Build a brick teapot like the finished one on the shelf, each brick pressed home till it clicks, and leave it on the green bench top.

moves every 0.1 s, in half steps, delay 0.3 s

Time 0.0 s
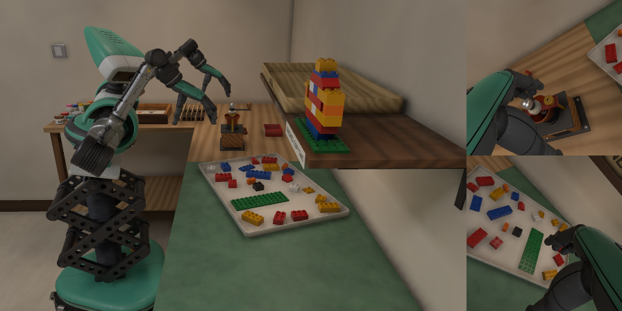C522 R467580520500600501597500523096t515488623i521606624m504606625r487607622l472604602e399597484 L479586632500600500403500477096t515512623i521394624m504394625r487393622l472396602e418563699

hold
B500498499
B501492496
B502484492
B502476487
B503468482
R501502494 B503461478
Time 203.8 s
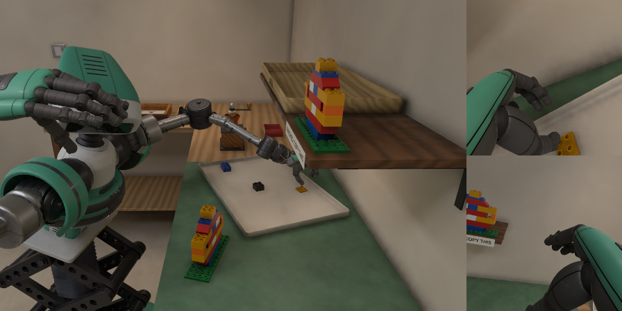C522 R448536368565570530576441472096t515488623i521606624m504606625r487607622l472604602e370597366 L566639540534593516417537459037t515479624i524427625m506428625r490460566l479461559e467593580

L473468488e490480508
L480484491
L491494496
hold
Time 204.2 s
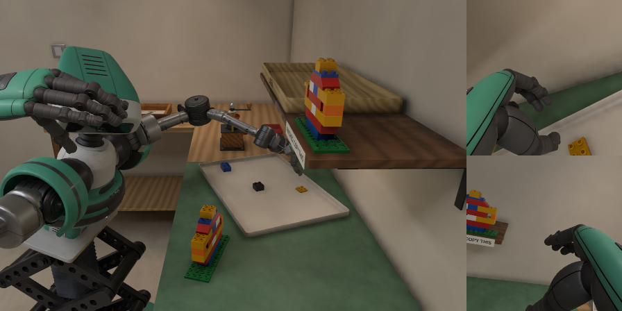C522 R448536368565570530576441472096t515488623i521606624m504606625r487607622l472604602e370597366 L562629539534593516417537459037t515479624i524427625m506428625r490460566l479461559e465590582

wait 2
Lt500501500i499499500
Lt500508502i498491502m499508496
Lt500519502i496479502m499521480
Lt500527500i495472499m499527461
Lt501524497i494478496m500519457
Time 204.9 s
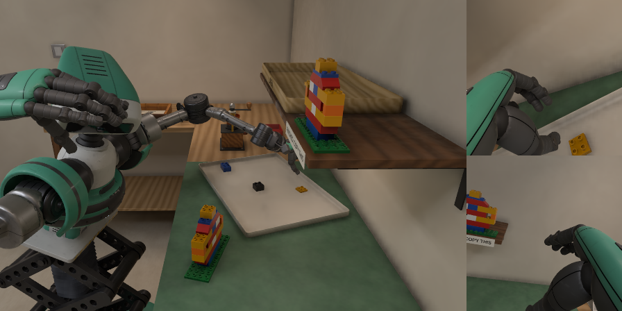C522 R448536368565570530576441472096t515488623i521606624m504606625r487607622l472604602e370597366 L561628538534593516417537459037t515479624i524427625m506428625r490460566l479461559e465588582

Lm500507475
Li496496498m501501489
Li498499499m501500496
hold
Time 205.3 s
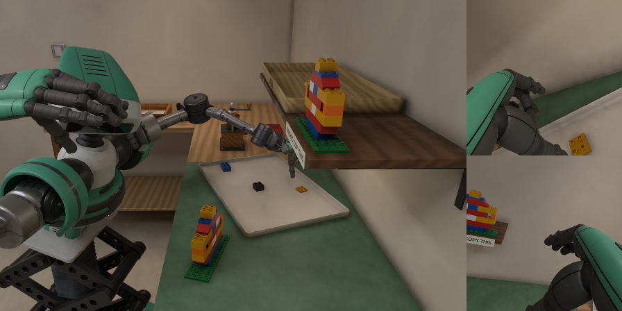C522 R448536368565570530576441472096t515488623i521606624m504606625r487607622l472604602e370597366 L561628538534593516417537459063t515505625i519399625m505456587r490460566l479461559e465588582

Lt500498501i500501501
L502504501494500504500t500489501i500512502
L504512500485500513500t500485501i500518498
L507528499474500523500i500515496
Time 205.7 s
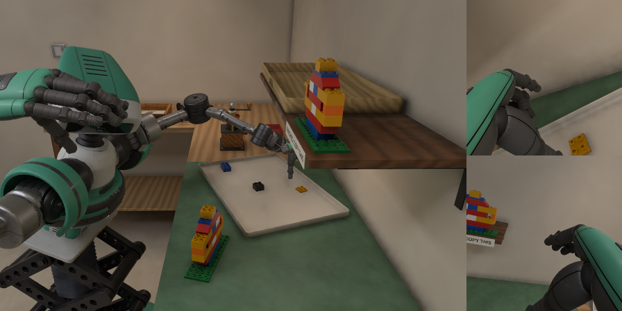C522 R448536368565570530576441472096t515488623i521606624m504606625r487607622l472604602e370597366 L561628538534593516417537459071t515512623i515395623m506456575r490460566l479461559e465588582

L508546497466502531500i500511488
L507558499464504530500i501511485
L507558499469504525500t499501497i501510488
L504542500479502517500t500496493i501503494
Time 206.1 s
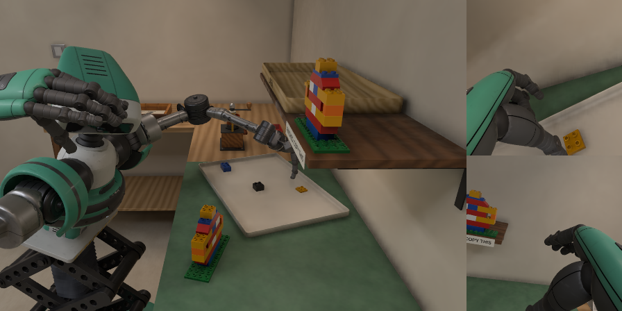C522 R448536368565570530576441472096t515488623i521606624m504606625r487607622l472604602e370597366 L561631537526596507414526456049t515499626i515412622m506457575r490460566l479461559e465589582

L503520499490502507500t500490486i500502499
Lt501489484i500501500
Lt500491489i500501500
Lt500497502i501506498m500500498r500500499l500500499
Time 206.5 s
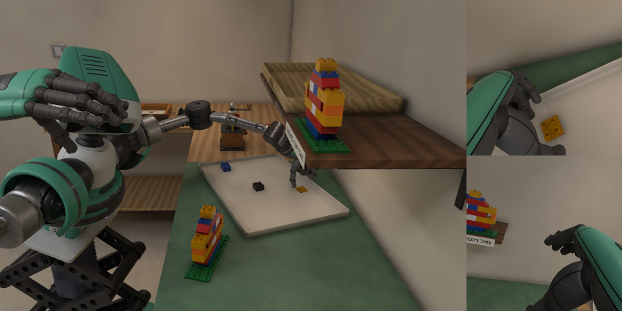C522 R448536368565570530576441472096t515488623i521606624m504606625r487607622l472604602e370597366 L562642536508599486411501454039t515495623i516424608m506457575r490460566l479461559e466595582

Lt500501500i500501500m500500499r500499500l500500501
L497508501t500500498i500501500
L496528498499498502500t500493495i501505499m500500499r500500499l500500499e500504500
L496544498t500500497i500498500m500500501r500501500l501500500e503508497
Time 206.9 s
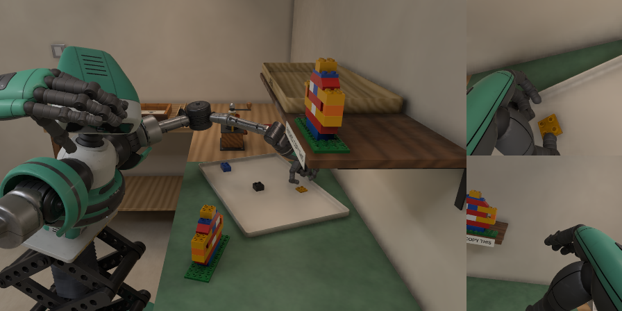C522 R448536368565570530576441472096t515488623i521606624m504606625r487607622l472604602e370597366 L562643536508598485411501455026t516483609i516426607m506456574r490460566l479461559e466595582

L498540499500498500500t500499499
L498528499r500500501l500500501
L498518499
L498512499
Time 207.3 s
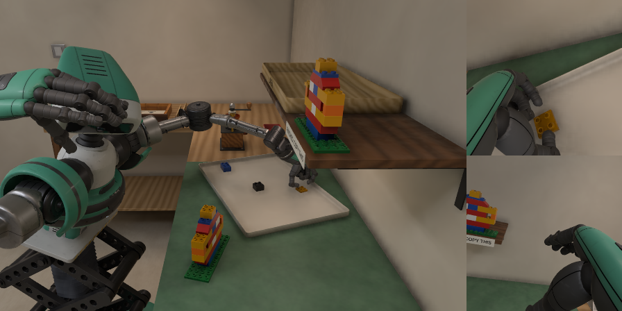C522 R448536368565570530576441472096t515488623i521606624m504606625r487607622l472604602e370597366 L562646536508598485411500454022t516480607i517430607m506456573r490460565l478461559e466596582

L500510500
L499508502
hold
hold
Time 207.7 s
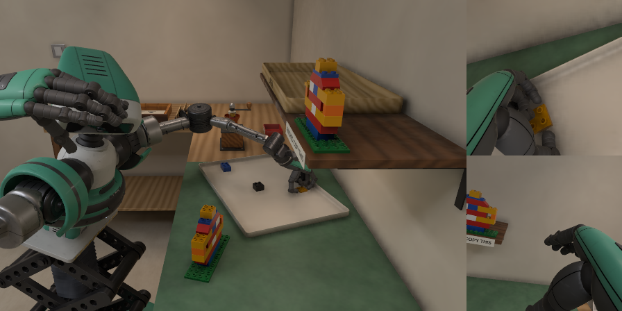C522 R448536368565570530576441472096t515488623i521606624m504606625r487607622l472604602e370597366 L561652536508598485411500454025t516481606i517425607m506457574r490460566l478461560e467598582

Lt501500501i500501501
Lt501496501i500505501
hold
Li500505500
L502508501i501505500
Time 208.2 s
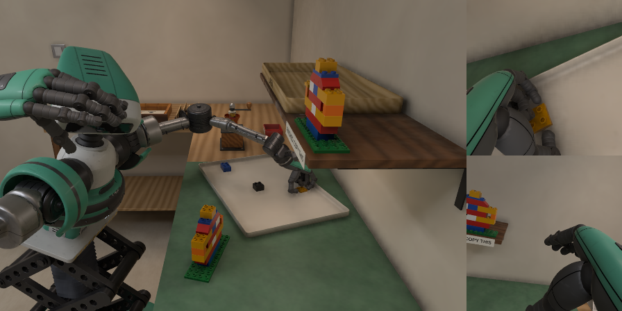C522 R448536368565570530576441472096t515488623i521606624m504606625r487607622l472604602e370597366 L561652536508598484411500454024t516480606i517426607m506457574r490460566l478461560e467598582

Lt500498500i501505500
Lt500497500i501505500
Lt499500500i500501500
Lt500497500i500503499m500500499r500500499l501500499
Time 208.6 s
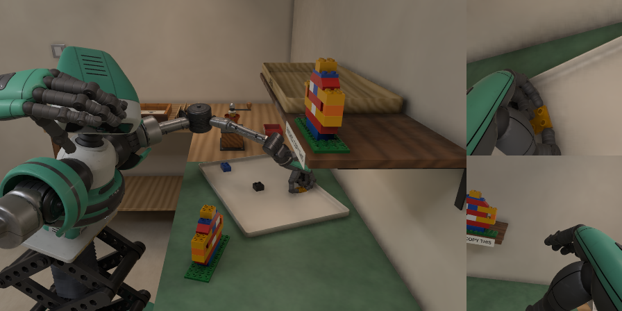C522 R448536368565570530576441472096t515488623i521606624m504606625r487607622l472604602e370597366 L561652536508598484411500454018t517478606i517432608m506457574r490460566l478461560e467598582

Lt500494498i500505497m500500497r500500497l501500497
L499506502t500493498i501507497
L501488503m500500497r500500497l501500497
L500462500m500500497r500500497l501500497
L485442484500504500500t500496498i501507497m500500497
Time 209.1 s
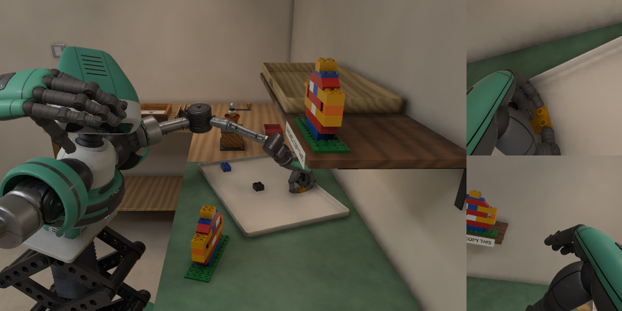C522 R448536368565570530576441472096t515488623i521606624m504606625r487607622l472604602e370597366 L561652536508598484411500454016t517476606i517433608m506456572r490460564l479461558e467598582

L460438462500510500500t500499499i501505498m500500497r500500497l500500498
L433450439500518500500t500500499i501504498m500500497r500499497l500500498e487474514
L417466421500524500500t499499499m500500497l500499498e488476512
L408478412499526502500i501505498m500500497e488482512
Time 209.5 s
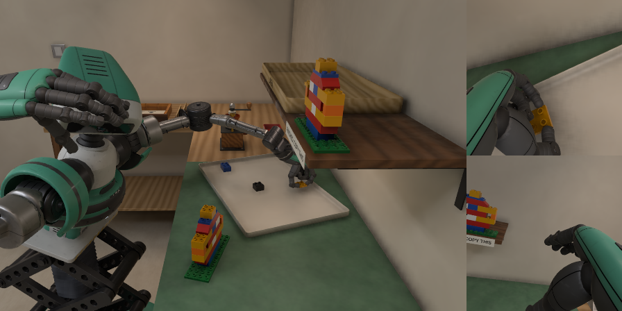C522 R448536368565570530576441472096t515488623i521606624m504606625r487607622l472604602e371597366 L560645534508598484411500455015t517475607i517433608m506456569r490460561l479461555e466596583

L406482411499526502500t499497498r500499498l500499499e493486506
L406480411499526502500t500496498i501506498m500499498l500499499e499488497
L405480409499528502500t500495498i501507498l500499499e503484488
L405478409500528500500t500495498i501508497m500499498r499499499l500499499
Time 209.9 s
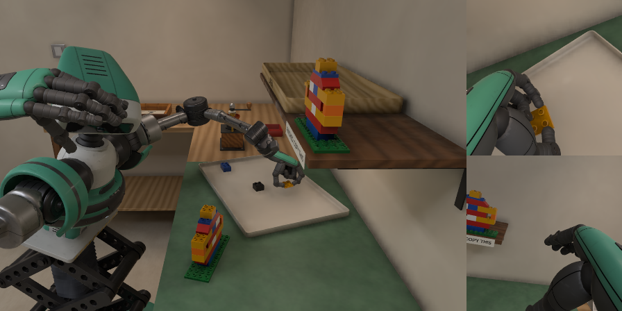C522 R448536368565570530576441472096t515488623i521606624m504606625r487607622l472604602e370597366 L543638518505598483405500470016t517476607i518433607m506456565r490459558l479460553e464592585

L404480410500528500500
L406480411499526502500r500499499
L407478409499526502500r500499499e512478464
L407476409499526502500e513472457
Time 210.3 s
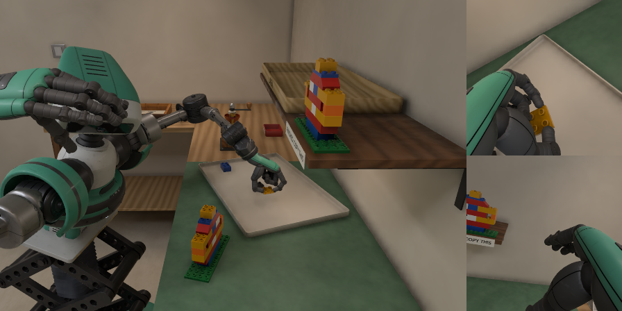C522 R448536368565570530576441472096t515488623i521606624m504606625r487607622l472604602e370597366 L524634499503599483401501489016t517475607i518433608m506455563r490458557l478458552e464589584

L406476411499526502500e513474451
L409478415499526502500e513476447
L414484419500524500500
L428494432500520500500
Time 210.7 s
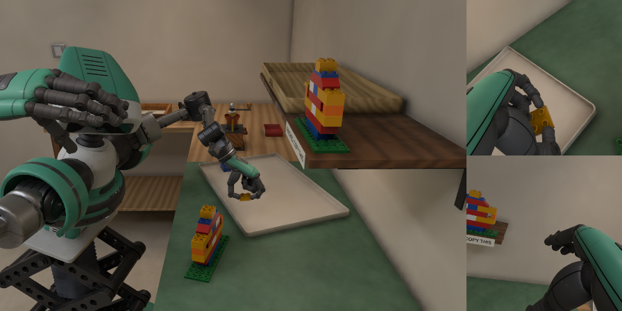C522 R448536368565570530576441472096t515488623i521606624m504606625r487607622l472604602e370597366 L505630481499598483400500507016t518475607i517433608m506455562r490457556l478458551e466584577

L444508448499516502500
L469510471499510502500i501507497
L490504489t499498498i501504499
Lt499499498i501503499m500500501
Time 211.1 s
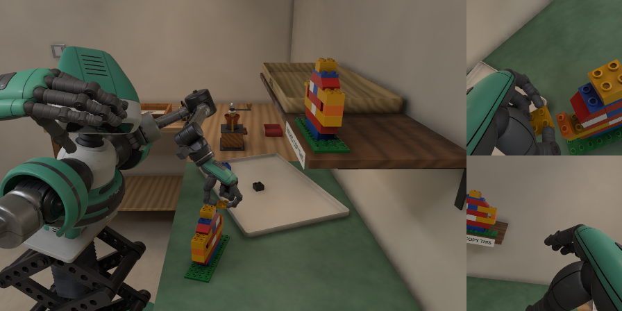C522 R448536368565570530576441472096t515488623i521606624m504606625r487607622l472604602e370597366 L491627467497599484402500521016t518475607i517433608m506455562r490457556l478458551e469580566

Lm500500502r500500501
Ll501501501
L500502500
L503506503
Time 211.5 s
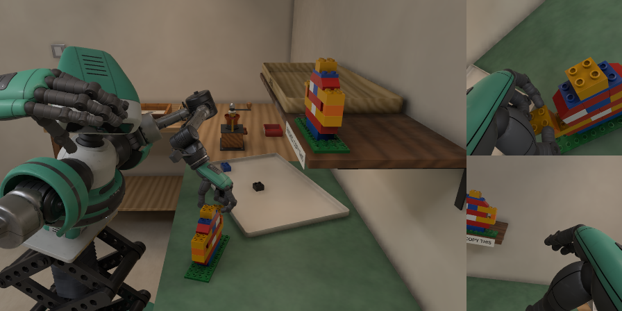C522 R448536368565570530576441472096t515488623i521606624m504606625r487607622l472604602e370597366 L487628463496599483403500525016t517475606i518433608m506455563r490457556l478458551e470580563

L505510504
L503510503
L500508500
L500508500
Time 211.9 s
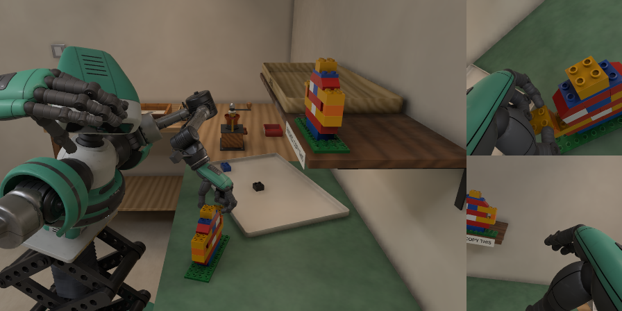C522 R448536368565570530576441472096t515488623i521606624m504606625r487607622l472604602e370597366 L487629463495599483403500525016t517476606i518433608m506455564r490458557l479459552e470581563

L500506500
L500506500
L500506500
Li500504498m500501501r500500501
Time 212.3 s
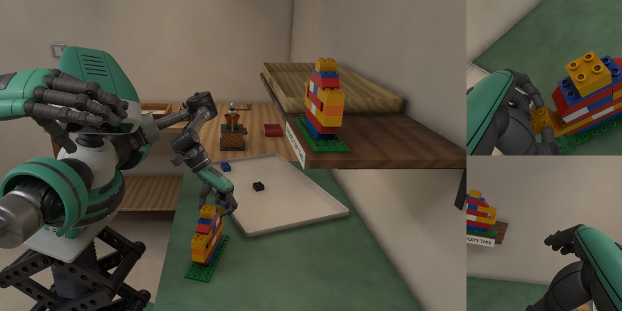C522 R448536368565570530576441472096t515488623i521606624m504606625r487607622l472604602e370597366 L487631463495599483403500525016t517476606i518433608m506455564r490458557l479459552e470582563

Lt500498499
Lt500497499i500505498m500500499r500500499
Lt500496499l500499499
Lt500495498i501506498m500499498r500499498
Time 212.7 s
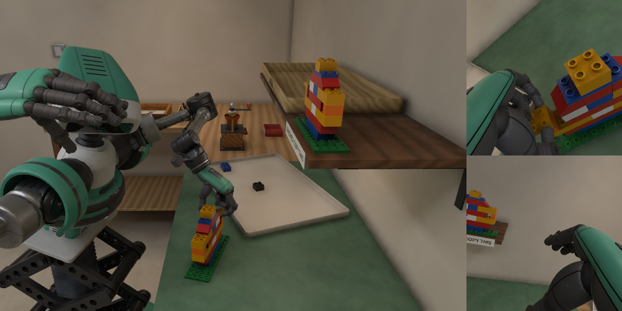C522 R448536368565570530576441472096t515488623i521606624m504606625r487607622l472604602e370597366 L487632463496598483403500525016t517476606i518434607m506456565r490458558l479459552e471582563

L500502500i501507498
L500504500
L500498500
L500490500
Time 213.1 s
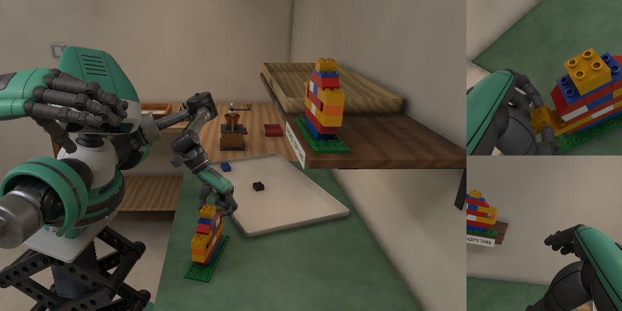C522 R448536368565570530576441472096t515488623i521606624m504606625r487607622l472604602e370597366 L487632463495599483403500525015t517475606i517434607m506455563r490457556l478458551e471582563

L500490500t499497498i501506498
Lt499499498i500504499
Lt499500498i500503499
Lm500500501r500500501l500500501
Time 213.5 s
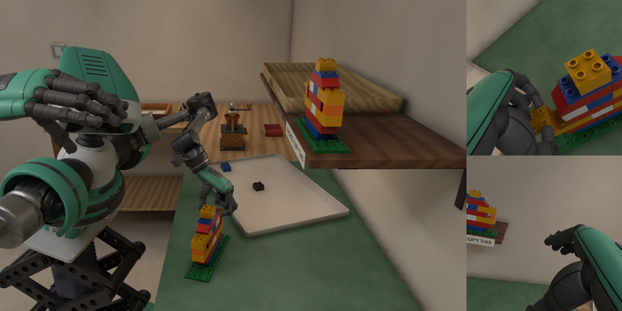C522 R448536368565570530576441472096t515488623i521606624m504606625r487607622l472604602e370597366 L487631463495599483403500525015t517475607i517434607m506455563r490457556l478458551e471582563

Lr500501501
Lm500501502l500501501
L500502500e497492501
L500508500
L500510500
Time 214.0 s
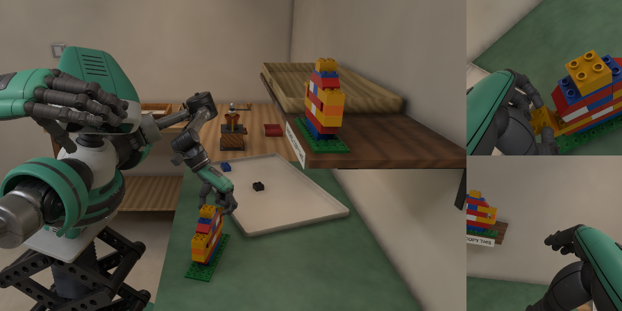C522 R448536368565570530576441472096t515488623i521606624m504606625r487607622l472604602e370597366 L487631463495599483403500525016t517476606i517434607m506455564r490458557l478458552e471582563

L499508502
L499502502500500500500
Lt500498500
Lt500497499i500504499m500499499
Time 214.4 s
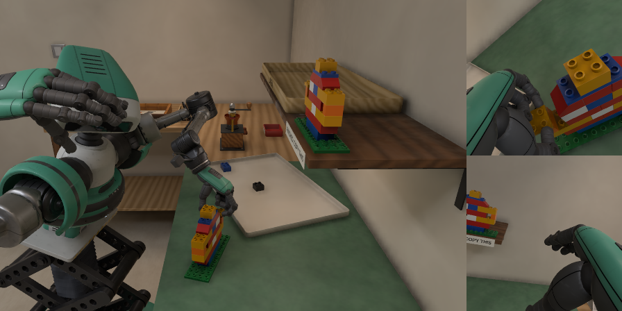C522 R448536368565570530576441472096t515488623i521606624m504606625r487607622l472604602e370597365 L488632463496598483403500525016t517476606i517434607m506456565r490458557l478459552e470581563

Lt500496499i501505499m500499498r499499499l501499499
Lt500496498
Lt500497499l500500499
Lt500499499i500502499m500500501r501500500l500501500
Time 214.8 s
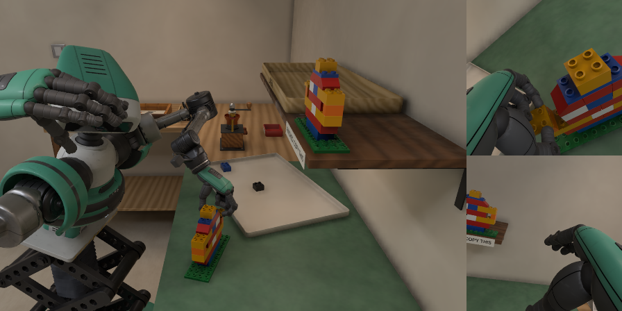C522 R448536368565570530576441472096t515488623i521606624m504606625r487607622l472604602e370597365 L487632463496598483403500525016t517475606i517433607m506455564r490458557l478459552e470581563

Lt500501500i499500500r501501501l500501501
Lt500502500i500499500
L500498500t500503500i500498500
L500486500t500503500i500497500
L497474501t499505500i499494500m500501502r500500501l500500501
L488478503t499503500m500501505r499500503l500501504
L475488506m500501507r499501504l500501503
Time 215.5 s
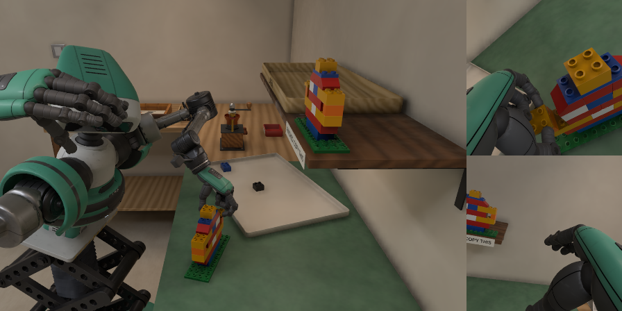C522 R448536368565570530576441472096t515488623i521606624m504606625r487607622l472604602e370597365 L488632463496598483403500525017t517476606i517432608m506455564r491458557l478459552e470581563

L467496509m500500506
L469498510m500500505r500500502l501500502
L480504506r500500502
L493510501r500500502
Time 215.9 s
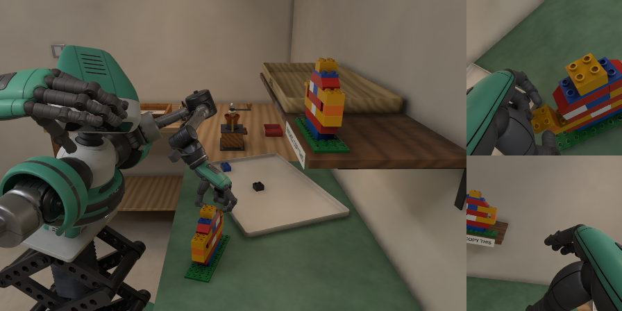C522 R448536368565570530576441472096t515488623i521606624m504606625r487607622l472604602e370597365 L485628464496598483403500525024t516481606i516426608m506456569r490458560l478460555e470580564

L500514500r500500502l500500502
L500514500r500500502
L499512502l500500502
L500512500
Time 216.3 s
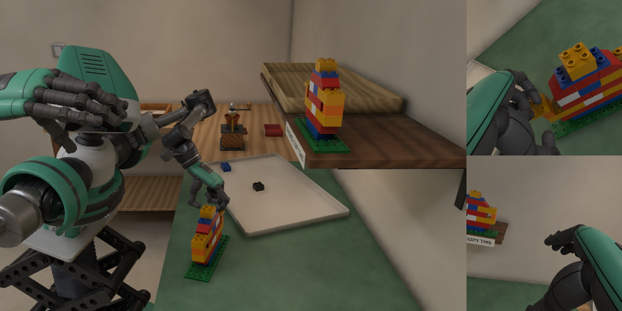C522 R448536368565570530576441472096t515488623i521606624m504606625r487607622l472604602e370597365 L481629465496598483403500525025t516481606i516426608m506456574r490459563l479460557e469580564

L500514500r500501501
hold
L497514501i499499502
hold
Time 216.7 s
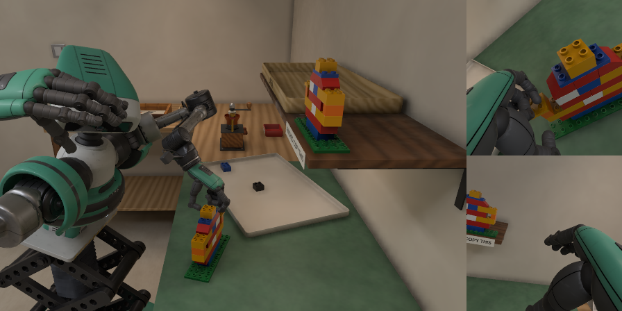C522 R448536368565570530576441472096t515488623i521606624m504606625r487607622l472604602e370597365 L481630465496598483403501525025t516481606i517426607m506456574r490459565l478460559e470581565

Li499498503
hold
hold
L500508500i499498504
